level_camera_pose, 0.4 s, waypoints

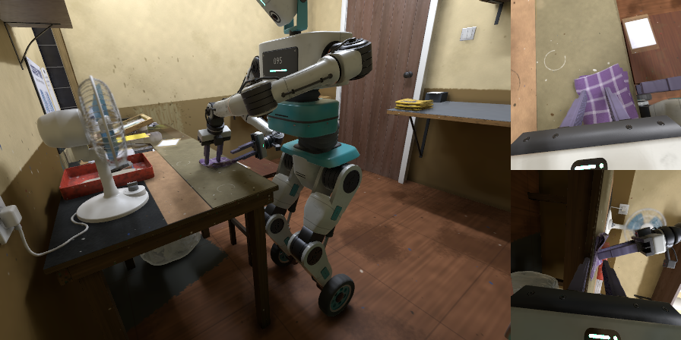R -120 368 1087, -83 16 -53, -13 -99 -8, 32. L -215 363 1026, -23 90 36, 84 0 54, 44. Base. Camera 1134, -2 38 93, 100 6 0
R470592522417516447487401492032 L446591506477590536584500554044 B500500500

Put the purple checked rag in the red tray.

L451591510477590536584500554044
